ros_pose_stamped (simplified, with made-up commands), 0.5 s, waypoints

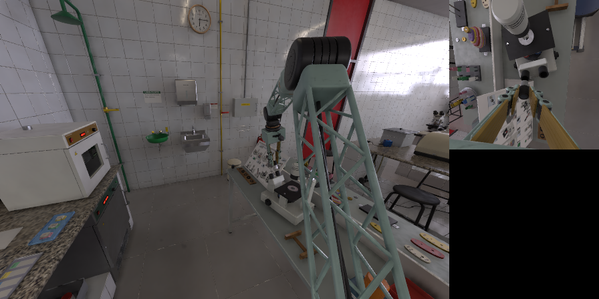R 829 -437 268, 6 -23 -97, 13 97 -22, 28. Base. Camera 68 180 713, 88 -30 -37, -32 -95 0
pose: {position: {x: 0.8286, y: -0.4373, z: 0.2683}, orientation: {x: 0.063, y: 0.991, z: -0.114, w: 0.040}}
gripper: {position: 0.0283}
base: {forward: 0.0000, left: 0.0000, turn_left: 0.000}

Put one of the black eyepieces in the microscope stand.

pose: {position: {x: 0.8214, y: -0.4400, z: 0.2593}, orientation: {x: 0.063, y: 0.991, z: -0.114, w: 0.040}}
gripper: {position: 0.0142}
base: {forward: 0.0001, left: 0.0000, turn_left: 0.000}
